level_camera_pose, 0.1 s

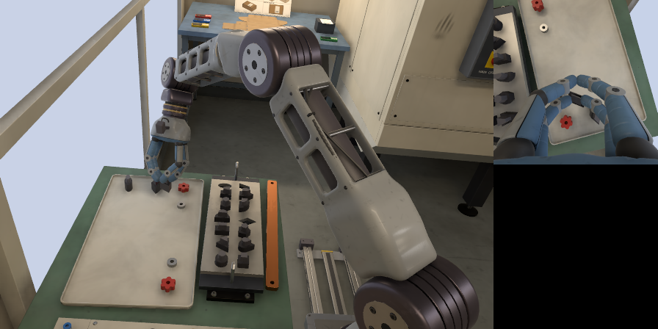R -150 594 798, -10 88 -47, -98 -1 20, 0, tips 18 -4 146, 18 8 146, -18 15 146, -18 -14 146. Base. Camera 1518, 6 56 83, 100 -10 0
R463649450490588453402499520000t500500500i500500500m500500500r500500500 B500500500

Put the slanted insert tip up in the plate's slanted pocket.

R475646453492588453401500515000t500503499i500496498m500495498r500505498
